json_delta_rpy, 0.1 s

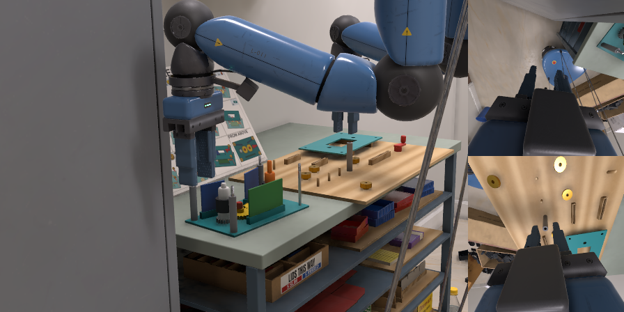R 390 -360 117, 0 1 -100, 99 -11 0, 28. L 370 289 173, 0 0 -100, 0 -100 0, 39. Base. Camera -204 1116 451, 51 -83 -24, -86 -51 -4

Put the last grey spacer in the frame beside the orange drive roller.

{"right": {"position": {"x": -1.7, "y": -3.0, "z": -4.3}, "rotation": {"roll": -0.1, "pitch": -0.2, "yaw": -0.4}}}
